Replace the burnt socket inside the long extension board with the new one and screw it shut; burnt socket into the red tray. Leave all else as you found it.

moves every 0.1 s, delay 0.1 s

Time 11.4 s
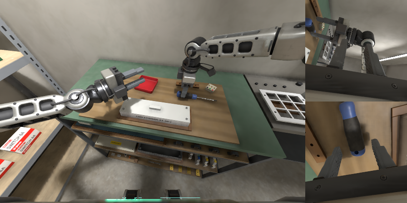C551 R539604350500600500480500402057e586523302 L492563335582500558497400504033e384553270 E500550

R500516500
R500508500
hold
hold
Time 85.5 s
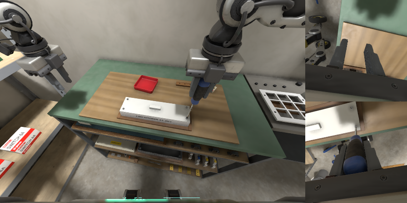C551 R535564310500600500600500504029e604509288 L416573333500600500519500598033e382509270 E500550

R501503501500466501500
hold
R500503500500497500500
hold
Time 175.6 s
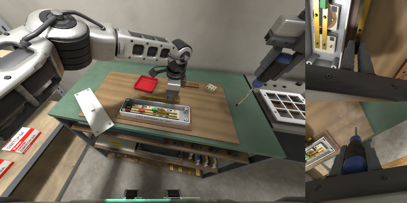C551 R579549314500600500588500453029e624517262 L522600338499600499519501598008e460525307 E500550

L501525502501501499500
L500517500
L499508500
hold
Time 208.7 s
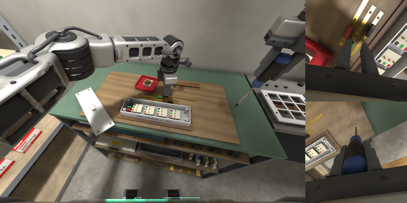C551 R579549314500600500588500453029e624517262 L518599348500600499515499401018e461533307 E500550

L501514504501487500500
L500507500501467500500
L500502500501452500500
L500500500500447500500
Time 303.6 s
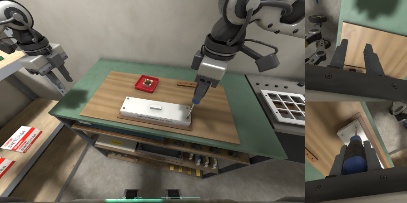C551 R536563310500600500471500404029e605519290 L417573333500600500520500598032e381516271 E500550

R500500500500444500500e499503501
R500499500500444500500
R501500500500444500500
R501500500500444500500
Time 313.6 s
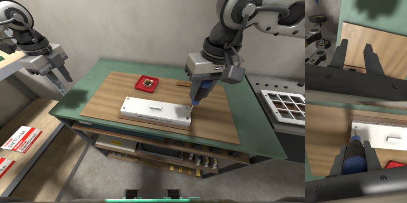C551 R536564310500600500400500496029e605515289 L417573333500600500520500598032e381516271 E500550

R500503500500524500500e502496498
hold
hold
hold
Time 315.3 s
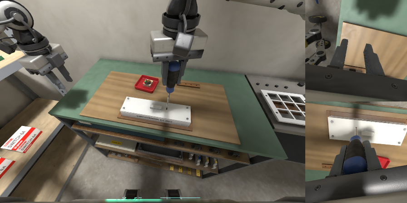C551 R508554315501600500402501480029e579508302 L417573333500600500520500598032e381516271 E500550

R448500511500481501500
R448500511501482501500
R448500511501482501500
R450500510501482500500
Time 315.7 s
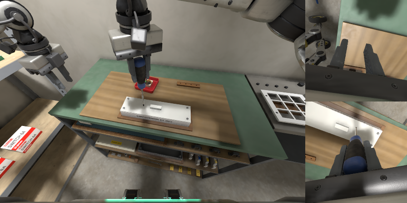C551 R486554320500600500411500454029e556509306 L417573333500600500520500598032e381516271 E500550

R453500510500483500500
R464500508500487501500
R477500505501489501500
R490499503501476501500
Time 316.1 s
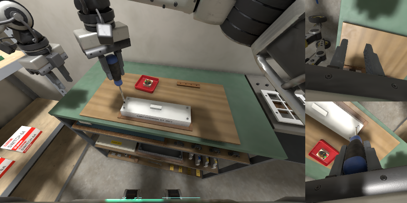C551 R470555323500600500423500436029e539510304 L417573333500600500520500598032e381516271 E500550

R498499502500460500500
R501500501500452500500
R500500500500450500500
R500500500500450500500
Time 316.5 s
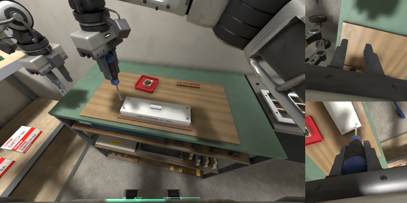C551 R469554323500600500478500402029e538511305 L417573333500600500520500598032e381516271 E500550

R500500500500450500500
R501500500500450500500
R501500500500450500500
R500500500500450500500
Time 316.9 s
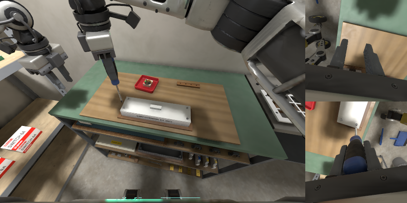C551 R470555323500600500550500413029e538513305 L417573333500600500520500598032e381516271 E500550

R500500500500454500500
R500499500500471500500
hold
hold
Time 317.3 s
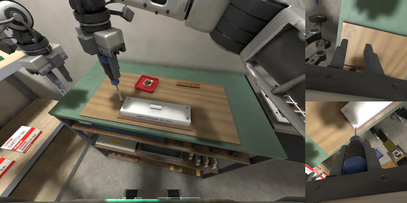C551 R469554323500600500582500443029e538513305 L417573333500600500520500598032e381516271 E500550

R500500500500500500500
R500502500
R500510500
R500518499
R500518499
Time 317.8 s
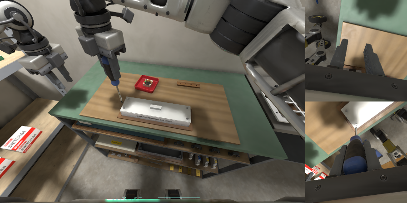C551 R470557323500600500582500443029e539515306 L417573333500600500520500598032e381516271 E500550

R500514500500501500500
R500511500500508500500
R500509500500518500500
R500505500500534500500
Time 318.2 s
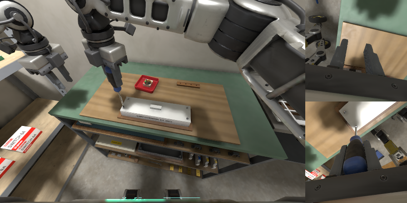C551 R469563323500600500577500437029e539518306 L417573333500600500520500598032e381516271 E500550

R500503500500548500500
R499503500500554500500
R499503500500556500500
R499503500500556500500
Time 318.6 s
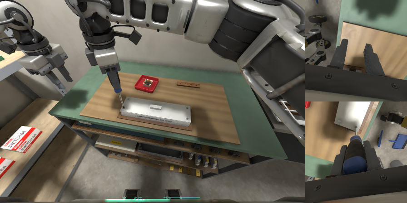C551 R469564323500600500519500402029e539517306 L417573333500600500520500598032e381516271 E500550

R499503500500556500500
R499503500500556500500
R499503500500556500500
R499503500500556500500
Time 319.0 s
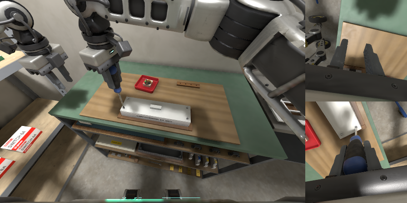C551 R469564323500600500440500420029e539515306 L417573333500600500520500598032e381516271 E500550

R499503501500556500500
R499503501500556500500
R499503501500556500500
R499503501501556500500
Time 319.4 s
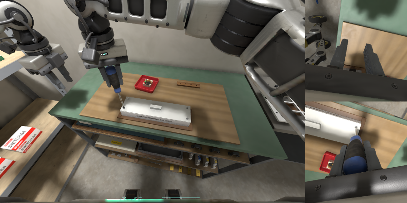C551 R469564323500600500401500490029e538514305 L417573333500600500520500598032e381516271 E500550

R499503501501556500500
R500503501501556500500
R500503501501553500500
R500503501500534501500
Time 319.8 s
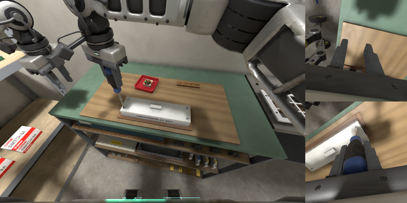C551 R469564323501600500425501566029e538512305 L417573333500600500520500598032e381516271 E500550

hold
R500503501500502500500
hold
hold
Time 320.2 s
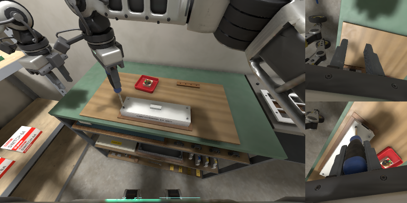C551 R469564323500600499440501580029e539511305 L417573333500600500520500598032e381516271 E500550

R500499500501508500500
R500497499501511500500
R500496499500488500500
R500497500500460500500
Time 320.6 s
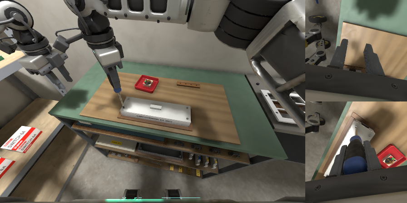C551 R469563323500600500446500584029e539511305 L417573333500600500520500598032e381516271 E500550

R500499500500447500500
R500499499500444500500
R500499500500444500500
R500500500500444500500
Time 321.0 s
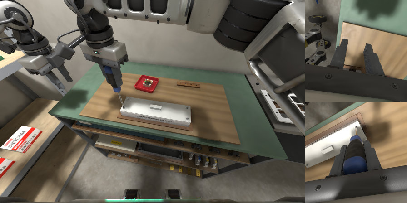C551 R469562323500600500402500522029e539513305 L417573333500600500520500598032e381516271 E500550

R500500499499444500500
R500500499500444500500
R500500500500445500500
R501500500500445500500
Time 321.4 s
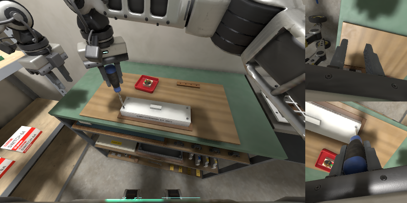C551 R469563323500600500418500443029e539514305 L417573333500600500520500598032e381516271 E500550

R501500500500444500500
R501500500500444500500
R500500500499444500500
R500499500499444500500
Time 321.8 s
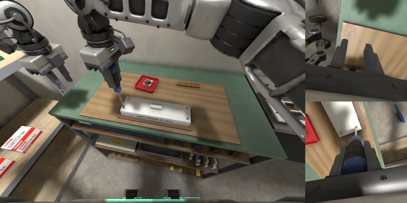C551 R470563323500600500487500401029e539516306 L417573333500600500520500598032e381516271 E500550

R500500500500444500500
R500500500500444500500
R501500500500444500500
R500500500500444500500
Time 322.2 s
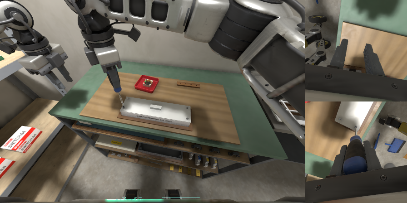C551 R470563323500600500564500424029e539517306 L417573333500600500520500598032e381516271 E500550

R500500501500444500500
R500499501500444500500
R500499500500445500500
R500500500500445500500
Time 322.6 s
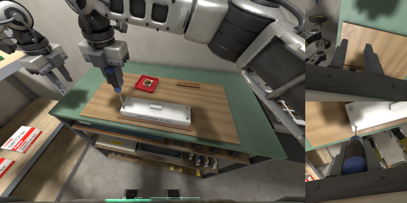C551 R470562323500600500600500496029e539518306 L417573333500600500520500598032e381516271 E500550

R499500500499444500500
R499501500500446500500
R500503500500459500500
R501505500500478500500
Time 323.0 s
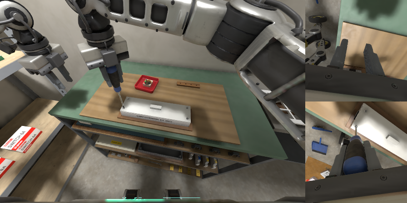C551 R469563323500600500573500568029e539519306 L417573333500600500520500598032e381516271 E500550

R500505500500510500500
R500504500500539499500
R500504500500554499500
R501503500500557500500
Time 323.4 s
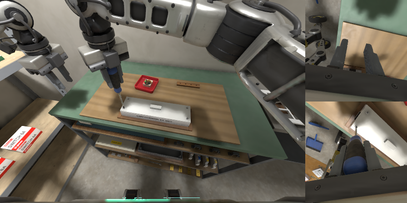C551 R469564323500600500588500548029e539519306 L417573333500600500520500598032e381516271 E500550

R501503500500557500500
R501503500500557500500
R500503500500557500500
R500503499500557500500
